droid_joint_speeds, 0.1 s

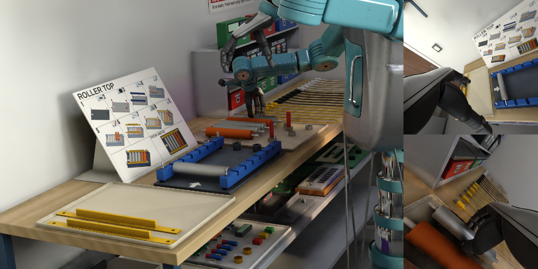R joints 18 51 -12 79 20 -105 117, 359 -593 31, 0 0 -100, -51 -86 0, 34, tips 15 23 125, 21 71 125, 4 71 125. L joints 110 33 -85 129 71 -95 93, 412 89 336, 0 0 -100, -100 0 0, 96, tips 15 12 123, 21 -106 124, 4 -106 125. Torso joints 363. Base. Camera 516 1801 623, 2 -97 -26, -100 0 -8

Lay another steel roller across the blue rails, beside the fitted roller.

[0.01, -0.01, -0.01, -0.03, -0.01, 0.01, -0.01, 0.65, 0.000, 0.000, 0.000, 0.000, 0.000, 0.000, 0.000, 0.000, 0.000, 0.00, 0.00, 0.00, 0.00, 0.00, 0.00, 0.00, 0.00, 0.000, 0.000, 0.000, 0.000, 0.000, 0.000, 0.000, 0.000, 0.000, 0.000, 0.000, 0.000, 0.00]
